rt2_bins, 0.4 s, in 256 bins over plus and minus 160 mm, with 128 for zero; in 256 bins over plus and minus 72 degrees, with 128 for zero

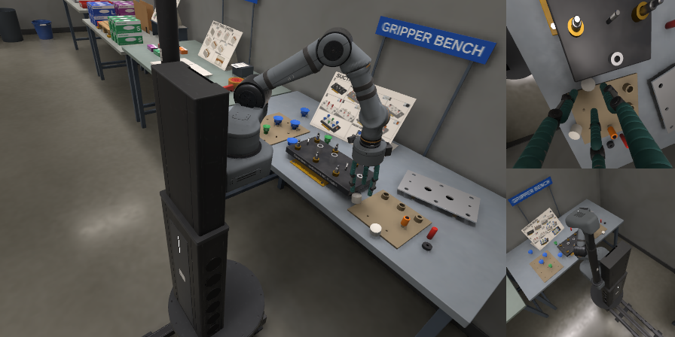R 456 -242 83, 19 -7 -98, 88 46 14, 54. Base. Camera -408 -629 748, 53 61 -59, 79 -60 8

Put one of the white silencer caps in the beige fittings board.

0 129 127 117 127 129 124 130 128 128 128
